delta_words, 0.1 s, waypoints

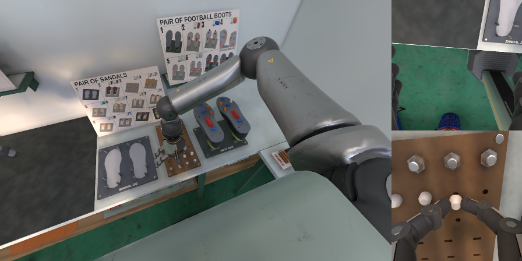R -93 628 317, -3 100 -1, -93 -3 -35, 9, tips 0 -15 144, 23 96 134, 0 11 145, -23 96 135. L -538 328 146, 0 100 0, 93 0 36, 126, tips 0 76 145, 23 -74 147, 0 -74 147, -23 -74 147. Base. Head -21 53. Camera 661, 0 80 60, 100 0 0

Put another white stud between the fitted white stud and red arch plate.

R up 22 tipaway 0 close 9t500513494i500496504m500481491r500495504 L near 1 tipaway 0 B500500500
